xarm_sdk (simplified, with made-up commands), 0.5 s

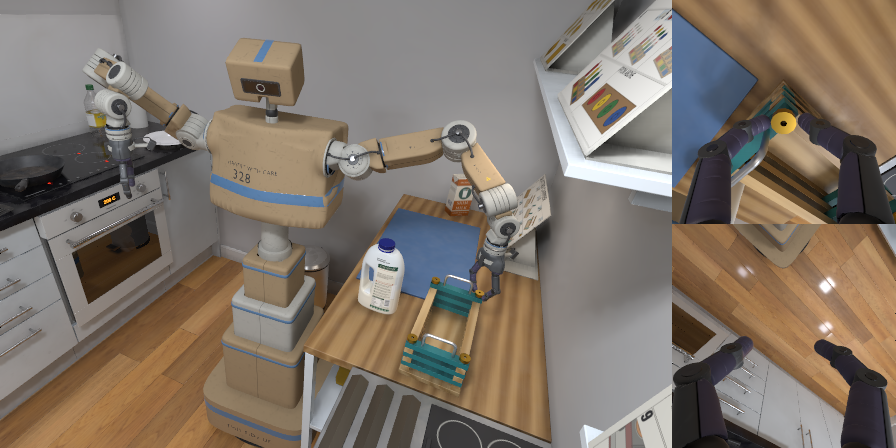R 294 -311 331, 1 0 -100, 80 61 0, 62, tips 0 -40 146, 0 39 147. L 85 711 129, 0 0 -100, 77 64 0, 27, tips 0 22 146, 0 -21 147. Base. Camera 1076 544 837, -83 -24 -50, -32 94 7
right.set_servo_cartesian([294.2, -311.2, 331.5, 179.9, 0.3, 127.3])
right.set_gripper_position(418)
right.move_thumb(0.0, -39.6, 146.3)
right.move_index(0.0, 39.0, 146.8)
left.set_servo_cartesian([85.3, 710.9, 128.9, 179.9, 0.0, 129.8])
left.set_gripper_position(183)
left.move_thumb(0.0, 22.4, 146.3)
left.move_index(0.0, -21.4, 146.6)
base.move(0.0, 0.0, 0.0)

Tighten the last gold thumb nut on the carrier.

right.set_servo_cartesian([294.2, -311.2, 331.5, 179.8, 0.4, 127.3])
right.move_thumb(0.0, -39.5, 146.3)
right.move_index(0.0, 38.7, 146.7)
left.set_servo_cartesian([85.6, 711.0, 129.2, 180.0, 0.0, 105.7])
left.set_gripper_position(33)
left.move_thumb(0.0, 9.9, 142.7)
left.move_index(0.0, -5.1, 142.1)
